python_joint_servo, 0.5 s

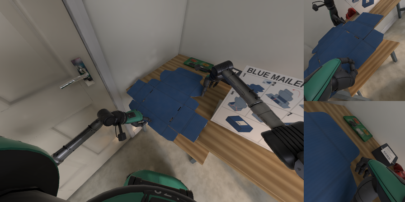R joints 62 22 -46 61 29 -72 41, 680 -205 823, -10 3 -99, 96 -25 -11, 96, tips 21 -32 114, 23 80 105, 4 84 111, -13 79 106, -32 68 91. L joints -8 39 -12 124 45 -55 -19, 384 156 754, 7 -7 -100, -70 71 -10, 0, tips 33 -78 94, 29 -112 121, 6 -40 64, -10 -37 58, -22 -37 55. Torso joints 241. Base. Head 12 42. Camera 135 17 1289, 63 15 -76, 21 -98 -3
right.servo_j([1.086, 0.386, -0.805, 1.063, 0.499, -1.249, 0.711])
right.gripper.move(0.096)
right.move_thumb(0.021, -0.032, 0.114)
right.move_index(0.023, 0.080, 0.105)
right.move_middle(0.004, 0.084, 0.111)
right.move_ring(-0.013, 0.079, 0.106)
right.move_little(-0.032, 0.068, 0.091)
left.servo_j([-0.142, 0.689, -0.213, 2.172, 0.793, -0.954, -0.330])
left.gripper.move(0.000)
left.move_thumb(0.033, -0.078, 0.094)
left.move_index(0.029, -0.112, 0.121)
left.move_middle(0.006, -0.040, 0.064)
left.move_ring(-0.010, -0.037, 0.058)
left.move_little(-0.022, -0.037, 0.055)
torso.move(0.241)
base.move(0.000, 0.000, 0.000)
head.move(0.210, 0.741)

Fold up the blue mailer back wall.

right.servo_j([0.968, 0.480, -0.801, 1.315, 0.501, -1.301, 0.744])
right.move_thumb(0.032, -0.032, 0.113)
right.move_index(0.023, 0.081, 0.105)
left.servo_j([-0.132, 0.696, -0.199, 2.202, 0.794, -0.997, -0.306])
left.move_thumb(0.032, -0.079, 0.095)
left.move_index(0.029, -0.109, 0.122)
left.move_middle(0.006, -0.041, 0.064)
